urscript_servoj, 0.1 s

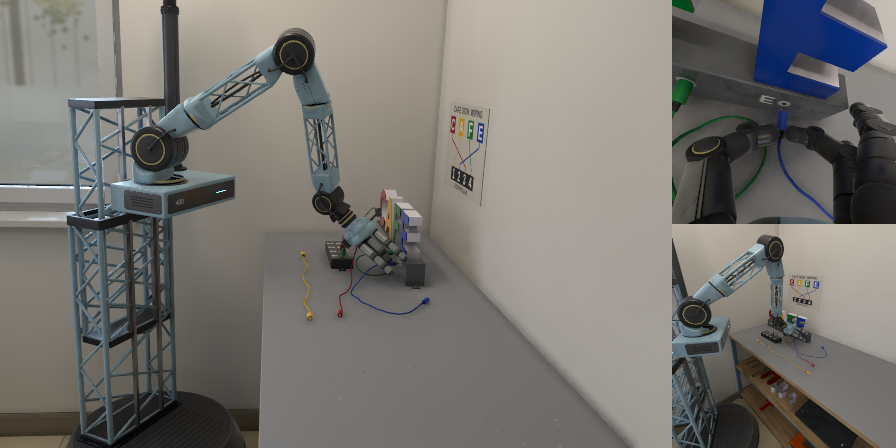R joints -15 50 16 123 23 -41 46, 695 312 49, 68 21 -70, 53 -79 29, 6, tips 0 -18 159, 30 95 177, 0 11 161, -30 94 176. Torso joints 630. Base. Camera 1334 -1477 630, -41 88 -24, 90 43 4
servoj([-0.2692, 0.8650, 0.2832, 2.1503, 0.4079, -0.7166, 0.7979])
rq_move(245)
set_thumb([0.000, -0.018, 0.159])
set_index([0.030, 0.095, 0.177])
set_middle([0.000, 0.011, 0.161])
set_ring([-0.030, 0.094, 0.176])
set_torso([0.630])
set_base([0.000, 0.000, 0.0000])

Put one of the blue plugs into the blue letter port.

servoj([-0.2710, 0.8674, 0.2820, 2.1397, 0.4110, -0.7086, 0.7945])
rq_move(255)
set_thumb([0.000, -0.009, 0.153])
set_middle([0.000, -0.002, 0.153])
set_base([0.000, 0.000, -0.0003])
